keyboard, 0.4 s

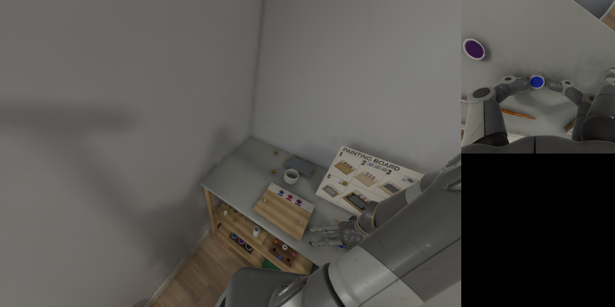R 489 800 260, -3 100 1, -97 -3 25, 29, tips 0 -27 158, 30 125 157, 0 25 160, -30 125 157. Base. Camera 808, 0 68 73, 100 0 0

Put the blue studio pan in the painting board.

> x22 thumb 0 1 0 index 0 -1 1 middle 0 -4 -1 ring 0 -1 1
